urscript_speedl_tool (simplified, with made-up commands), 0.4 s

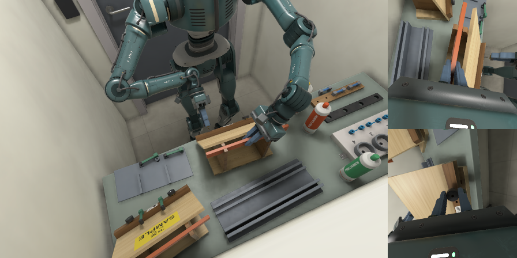R -21 757 477, 26 57 -78, -18 82 54, 27. L 121 648 331, -55 81 -18, -32 -1 95, 9. Base. Camera 842, -8 86 51, 100 10 0

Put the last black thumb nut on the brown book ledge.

right: speedl(in_tool([0.000, 0.004, 0.020, 0.00, 0.00, 0.00]), a=5)
right: rq_move(254)
left: speedl(in_tool([0.000, 0.000, 0.000, 0.00, 0.00, 0.00]), a=5)
left: rq_move(255)
set_base([0.000, 0.000, 0.000])
